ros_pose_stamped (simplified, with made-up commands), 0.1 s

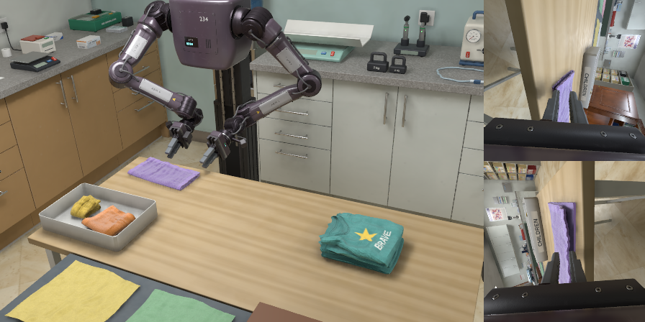R 355 -40 40, 91 1 -41, -41 -1 -91, 16. L 370 132 41, 92 -15 -37, 37 -7 93, 16. Base. Camera 1823 1126 985, -76 -44 -47, -47 88 -5
right_pose: {position: {x: 0.3552, y: -0.0399, z: 0.0399}, orientation: {x: -0.598, y: 0.591, z: -0.381, w: 0.385}}
right_gripper: {position: 0.0156}
left_pose: {position: {x: 0.3700, y: 0.1319, z: 0.0412}, orientation: {x: 0.633, y: 0.535, z: 0.364, w: 0.425}}
left_gripper: {position: 0.0158}
base: {forward: 0.0000, left: 0.0000, turn_left: 0.000}

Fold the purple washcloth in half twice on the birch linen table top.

right_pose: {position: {x: 0.3508, y: -0.0414, z: 0.0457}, orientation: {x: -0.606, y: 0.595, z: -0.369, w: 0.378}}
left_pose: {position: {x: 0.3634, y: 0.1361, z: 0.0457}, orientation: {x: 0.639, y: 0.536, z: 0.356, w: 0.420}}
